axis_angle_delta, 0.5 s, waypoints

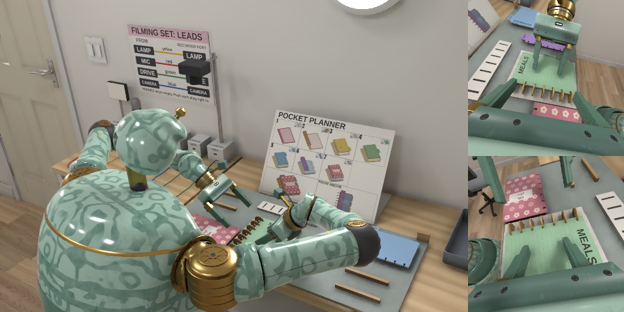R 501 -3 845, -15 70 -70, 98 21 0, 64. L 480 91 894, 17 -77 -62, -98 -21 0, 110. Base. Camera -329 -786 1739, 60 64 -48, 70 -71 -7

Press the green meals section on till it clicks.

right position: 0.0 -0.1 -1.4; rotation: 0.03 0.89 -0.45 0.2
left position: 0.0 0.0 0.0; rotation: 0.98 -0.18 -0.03 0.1
base: 0.0 0.0 0.0
